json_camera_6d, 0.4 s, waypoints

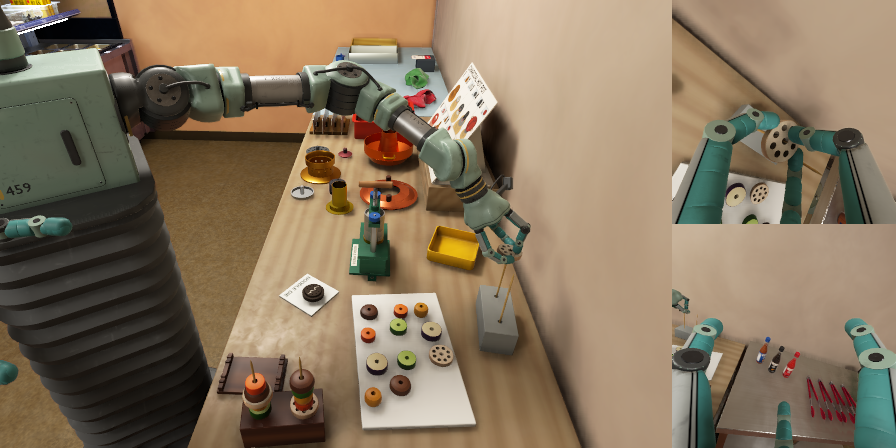R -299 58 377, 98 15 -12, -19 67 -72, 142, tips 0 -82 147, 71 41 147, -71 41 147. L 368 58 906, 57 78 24, 71 -33 -61, 28, tips 0 14 140, 26 1 142, -26 1 142. Base. Camera 764, -2 -82 -57
{"right": {"position": [-0.299, 0.058, 0.377], "rotation": [0.029, -0.726, -0.687, -0.191, 0.671, -0.716], "gripper": 0.142, "thumb": [0.000, -0.082, 0.147], "index": [0.071, 0.041, 0.147], "middle": [-0.071, 0.041, 0.147]}, "left": {"position": [0.368, 0.058, 0.906], "rotation": [0.401, -0.524, 0.751, 0.715, -0.334, -0.614], "gripper": 0.028, "thumb": [0.000, 0.014, 0.140], "index": [0.026, 0.001, 0.142], "middle": [-0.026, 0.001, 0.142]}, "base": [0.000, 0.000, 0.000]}

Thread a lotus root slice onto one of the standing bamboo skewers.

{"right": {"position": [-0.296, 0.058, 0.377], "rotation": [0.029, -0.726, -0.687, -0.191, 0.671, -0.717], "gripper": 0.142, "thumb": [0.000, -0.082, 0.147], "index": [0.071, 0.041, 0.147], "middle": [-0.071, 0.041, 0.147]}, "left": {"position": [0.373, 0.047, 0.896], "rotation": [0.404, -0.526, 0.749, 0.720, -0.322, -0.615], "gripper": 0.032, "thumb": [0.000, 0.017, 0.141], "index": [0.029, 0.000, 0.142], "middle": [-0.029, 0.000, 0.142]}, "base": [0.000, 0.000, 0.000]}
